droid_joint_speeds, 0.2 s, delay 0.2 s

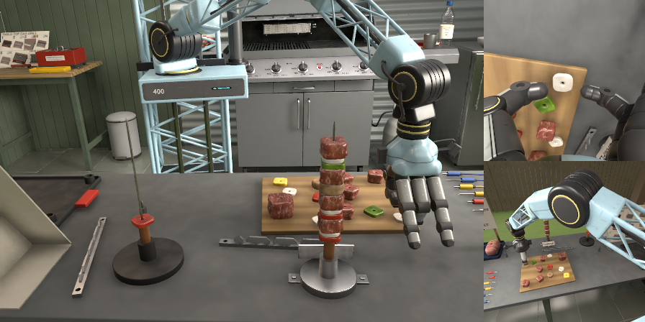R joints -44 63 -14 62 16 57 28, 744 529 832, -2 0 -100, 100 2 -1, 47, tips 0 -36 158, 30 125 157, 0 34 161, -30 122 159. Torso joints 501. Base. Camera 1487 181 1278, -92 1 -38, 3 100 -5

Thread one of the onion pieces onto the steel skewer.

[0.00, 0.00, 0.00, 0.01, 0.00, -0.02, 0.00, 0.69, 0.000, 0.000, 0.000, 0.000, 0.000, 0.000, 0.000, 0.000, 0.000, 0.000, 0.000, 0.000, 0.000, 0.000, 0.000, 0.00]
